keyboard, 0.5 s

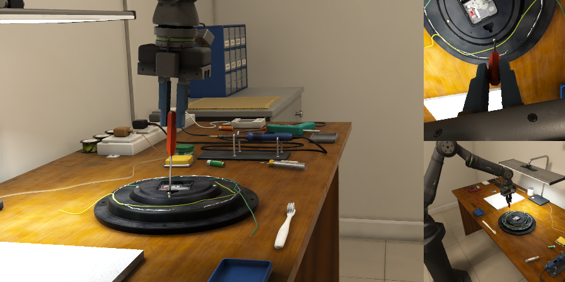R -72 149 984, -9 99 5, 96 10 -27, 15. Camera 326, -1 19 98, 100 5 0

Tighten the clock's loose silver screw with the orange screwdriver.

> a1 f1 q5 x9
